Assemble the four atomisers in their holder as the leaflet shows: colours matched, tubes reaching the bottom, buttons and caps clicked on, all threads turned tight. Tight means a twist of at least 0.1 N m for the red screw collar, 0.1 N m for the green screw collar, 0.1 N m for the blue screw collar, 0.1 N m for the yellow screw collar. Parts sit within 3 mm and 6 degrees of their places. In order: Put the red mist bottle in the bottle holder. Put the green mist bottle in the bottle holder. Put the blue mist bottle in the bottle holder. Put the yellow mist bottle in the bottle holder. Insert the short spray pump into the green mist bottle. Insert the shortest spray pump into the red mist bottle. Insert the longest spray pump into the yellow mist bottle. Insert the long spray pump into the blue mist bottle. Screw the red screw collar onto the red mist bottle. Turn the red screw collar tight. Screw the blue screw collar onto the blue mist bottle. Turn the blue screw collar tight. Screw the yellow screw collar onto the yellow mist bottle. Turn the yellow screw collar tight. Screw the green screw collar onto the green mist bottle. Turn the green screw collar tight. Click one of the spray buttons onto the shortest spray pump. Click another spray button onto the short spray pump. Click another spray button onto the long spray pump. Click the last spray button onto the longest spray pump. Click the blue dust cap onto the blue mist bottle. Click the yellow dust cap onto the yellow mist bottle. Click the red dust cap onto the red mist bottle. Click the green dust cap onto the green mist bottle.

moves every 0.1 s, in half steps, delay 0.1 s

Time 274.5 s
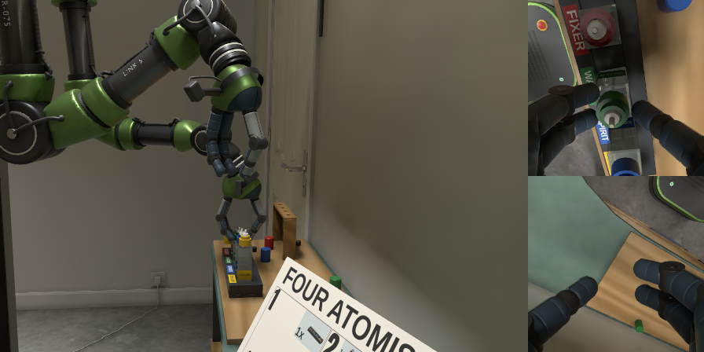C509 R490528440500600500431500572028t500477645i512522646m488522647e404517455 L488581531500600500600500491025t500521645i512479647m488479647e390517562

L500498500501378498500
L502496501501370498500t500501500
L500496500501366498500
L499496502501364498500
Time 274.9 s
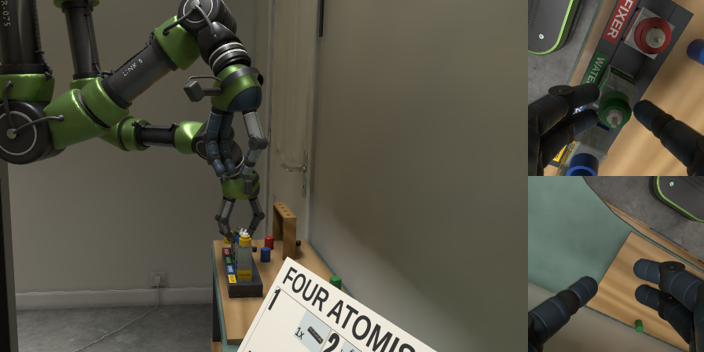C509 R490528440500600500431500572028t500477645i512522646m488522647e404517455 L488581531500600499581501558027t500523645i512479647m488479647e395516559

L497496501502364501500
L497498501502364501500
L497498501501366503500
L497498503501386503500
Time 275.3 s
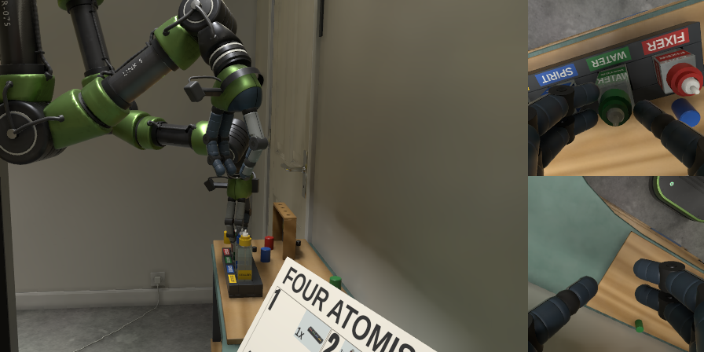C509 R490528440500600500431500572028t500477645i512522646m488522647e404517455 L488581531501600499514500599027t500523645i512479647m488479647e407513553

L496496501501428503500
hold
hold
L497498501
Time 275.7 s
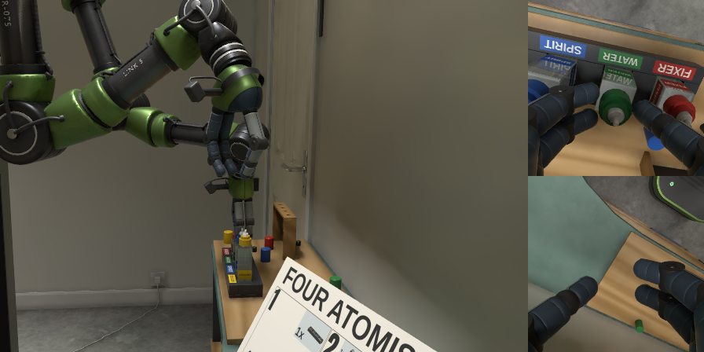C509 R490528440500600500431500572028t500477645i512522646m488522647e404517455 L488580531501600501473500596027t500523645i512479647m488479647e415511550

hold
Lt500497500i500504500m500504500
Lt500496500i500505500m500505500
Lt500496500i500505500m500505500
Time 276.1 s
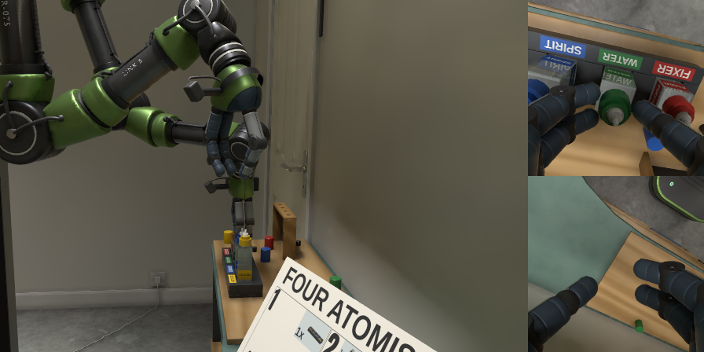C509 R490528440500600500431500572028t500477645i512522646m488522647e404517455 L488580531500600500473500596024t500521645i512480647m488480647e415510550

Lt500500501i500501500m500501500
Lt500497499i500503499m500502499
Lt500494498i500504498m500504498
L497500501500504500500t500496498i500503499m500502499
L497500501500532500500t500495498i500505498m500503499
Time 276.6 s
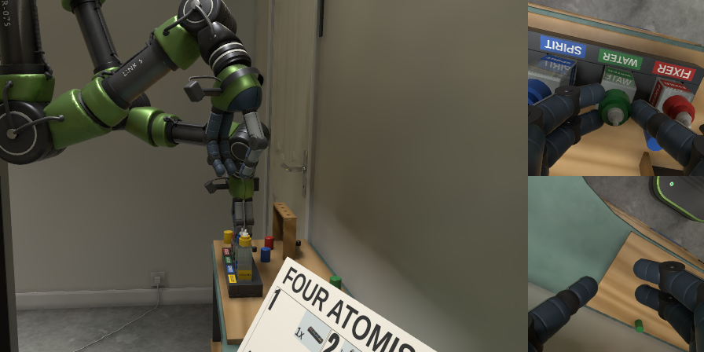C509 R490528440500600500431500572028t500477645i512522646m488522647e404517455 L488580531500600500473500596018t500519645i512483646m488484646e415510550

L500500500498568499500t500494498m500504499
L499498502500596500500t500493498i500506498m500505499
L497498501500608500500
L497498501501612498500t500492497i500507498m500505498
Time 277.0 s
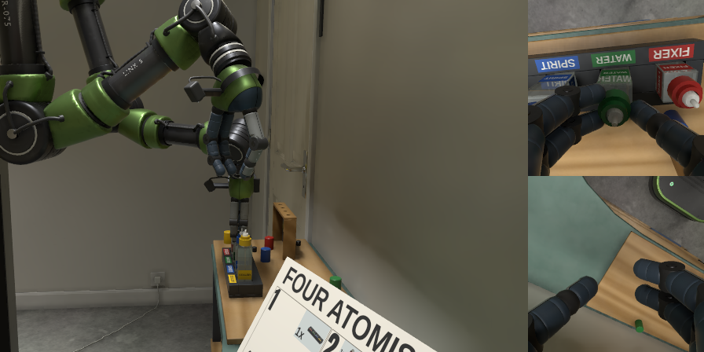C509 R490528440500600500431500572028t500477645i512522646m488522647e404517455 L488580531500600500513500599017t500518645i512483646m488485646e411512551

L499498502501612498500t500491497i500508498m500506498
L499498502501612498500m500507498
L500500500501612498500i500509497
L498500499499612497500
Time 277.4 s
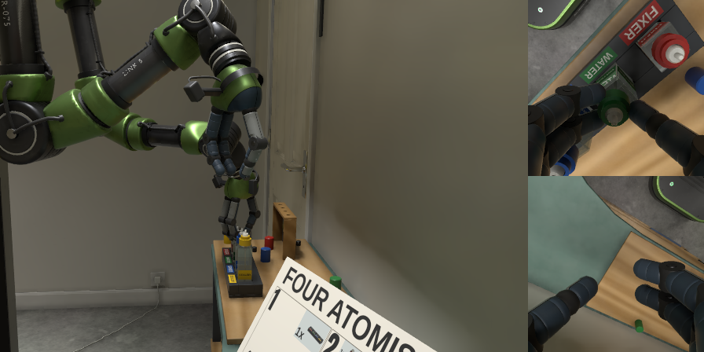C509 R490528440500600500431500572028t500477645i512522646m488522647e404517455 L488580531499600500572501570016t500518644i512483646m488485646e400515556

L498500499499612497500
L499498502499612497500
L500498500499606497500
L499498502499576497500
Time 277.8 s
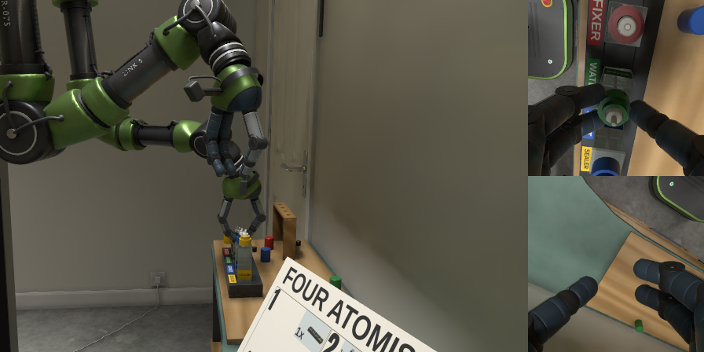C509 R490528440500600500431500572028t500477645i512522646m488522647e404517455 L488581531499600500600501510016t500518645i512484646m488485646e392517561

L502498501499542497500
hold
hold
hold
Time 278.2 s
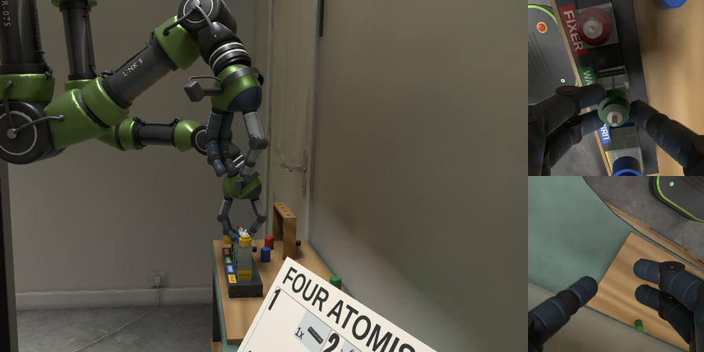C509 R490528440500600500431500572028t500477645i512522646m488522647e404517455 L489580531500600500599500484016t500518645i512484646m488485646e390517562

hold
Lt500495499i500505499m500504499
Lt500499500i500501500m500501500
Lt500501500i500499500m500499500
Lt500502500i500497500m500497500
Lt500503500i500497500m500497500
hold
Lt500500499
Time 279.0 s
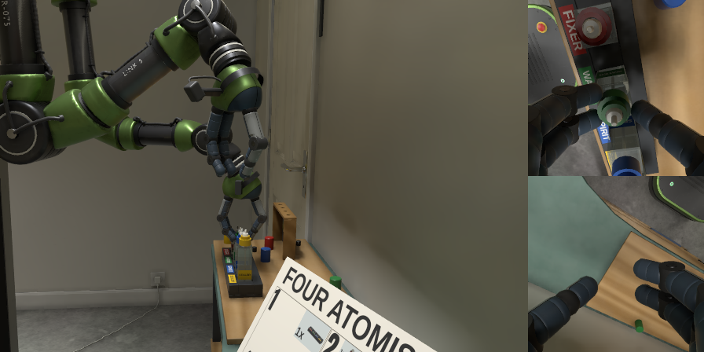C509 R490528440500600500431500572028t500477645i512522646m488522647e404517455 L489580531500600500599500484022t500521645i512481647m488482646e390517562

hold
L496498501500482500500
L495498503500444500500
L497498501500406500500
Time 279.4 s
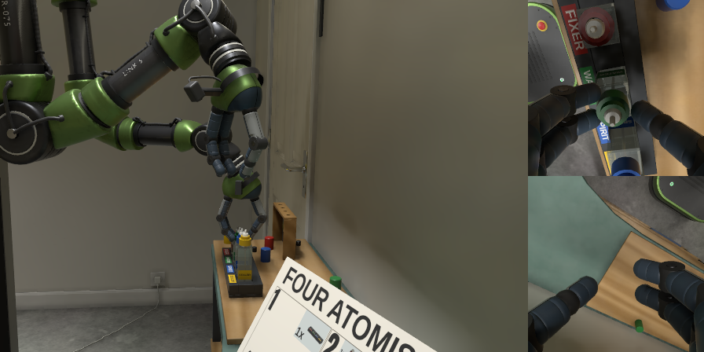C509 R490528440500600500431500572028t500477645i512522646m488522647e404517455 L489580531500600500599500486023t500521644i512480647m488481646e390517562

L499498502500382500500t500501501i500499500m500498500
L502498501503370499500
L500498500503366499500m500498500
L500496500503364499500t500501500i500499500
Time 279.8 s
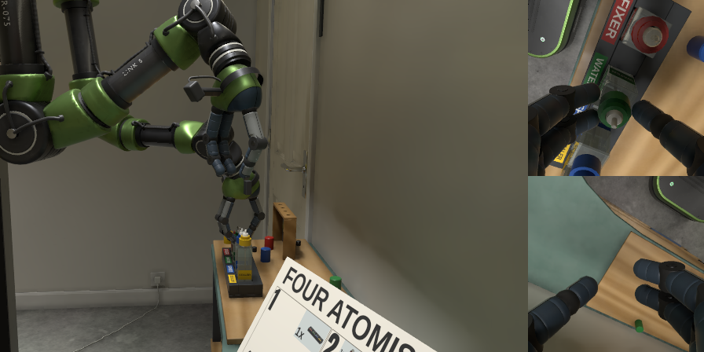C509 R490528440500600500431500572028t500477645i512522646m488522647e404517455 L488581531499600499584501555025t500522645i512479647m488480647e395516559

L499496502501366498500t500501500m500499500
L497496501502366501500
L496498501502366501500
L496498501501378503500
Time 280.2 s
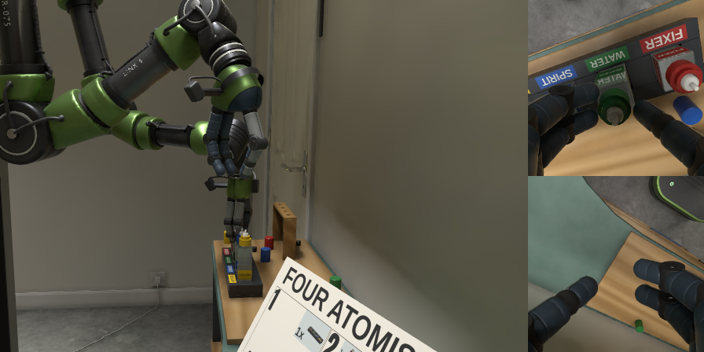C509 R490528440500600500431500572028t500477645i512522646m488522647e404517455 L488581531501600499519500598027t500522645i512478647m488479647e406514553

L497498503501418503500
hold
hold
hold
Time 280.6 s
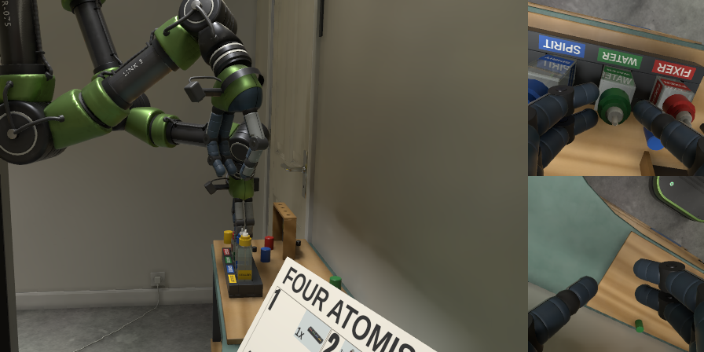C509 R490528440500600500431500572028t500477645i512522646m488522647e404517455 L488580531500600501473499596027t500523645i512478647m488479647e415511550

hold
Lt500499500i500502500m500502500
L498498499t500496500i500506500m500505500
hold
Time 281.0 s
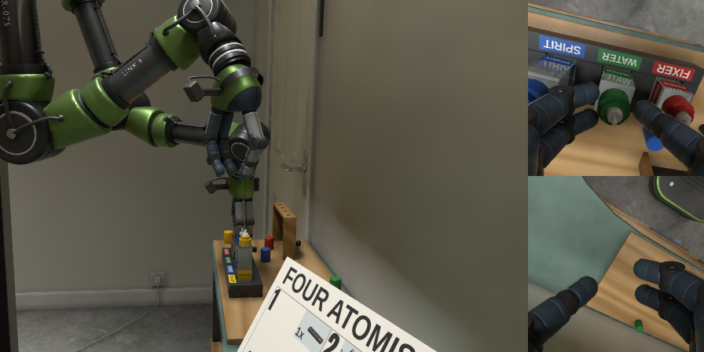C509 R490528440500600500431500572028t500477645i512522646m488522647e404517455 L488580531500600501473499596026t500522645i512479647m488479647e415510550

Lt500496500m500504500
Lt500499499i500502499m500501499
Lt500496498i500504498m500503499
Lt500494497i500506497m500504498
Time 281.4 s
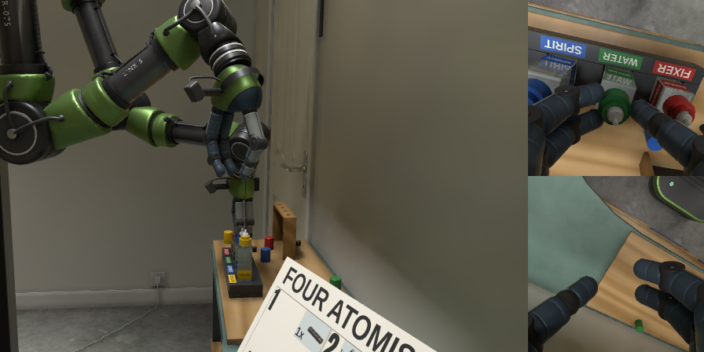C509 R490528440500600500431500572028t500477645i512522646m488522647e404517455 L488580531500600500473500596019t500520645i512482647m488484646e415510550

L497500501500526500500i500506498
L497500501498562499500t500494498i500506498
L499498502498592499500m500504499
L499498502500606500500t500495499m500503499
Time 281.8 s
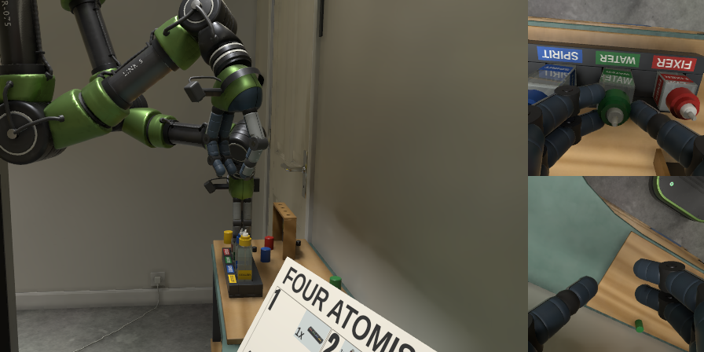C509 R490528440500600500431500572028t500477645i512522646m488522647e404517455 L488581531500600500494500600017t500518644i512483646m488485646e413511550

L499498502501612498500t500494499m500504499
L498498499501612498500t500493498i500507498m500505499
L498498499501612498500t500491497i500508497
L500498500501612498500m500506498
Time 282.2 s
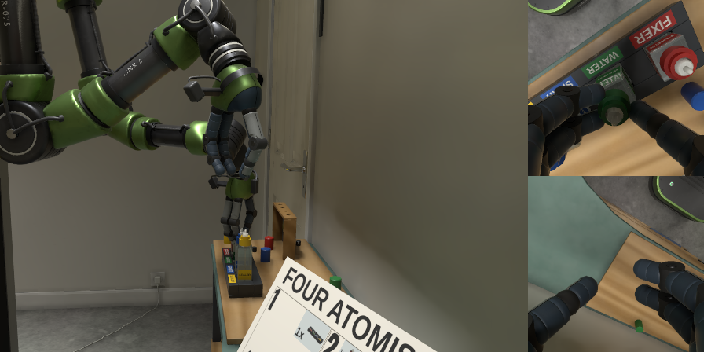C509 R490528440500600500431500572028t500477645i512522646m488522647e404517455 L488580531499600500556501583017t500518645i512483646m488485646e403514554

L499500502501612498500i500509497
L497500501499612497500
L497500501499610497500
L498498499499610497500
